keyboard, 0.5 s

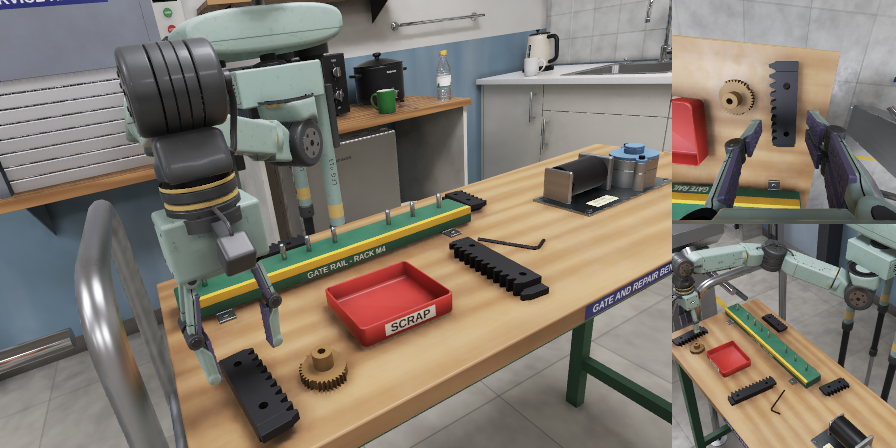R -130 252 341, 0 100 0, -85 0 -52, 56. Camera 1174, -5 37 93, 99 13 0

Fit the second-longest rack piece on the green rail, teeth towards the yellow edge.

> f31
